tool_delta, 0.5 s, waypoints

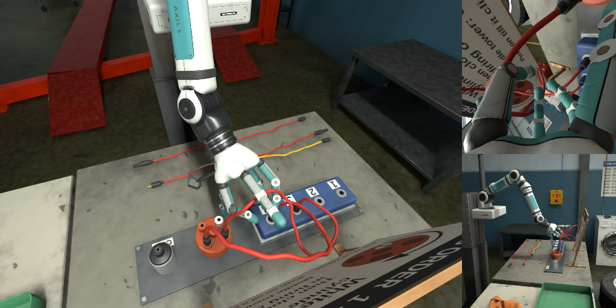R 74 428 223, 52 62 -59, 75 0 66, 31, tips 0 -23 147, 113 -36 129, 14 19 146, -14 19 147, -109 -35 133. Base. Camera 637, 2 75 66, 100 -2 0

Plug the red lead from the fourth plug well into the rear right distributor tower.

R569519411500511500501t500499500i499500501m500500500r500501500l496499496 B500500500
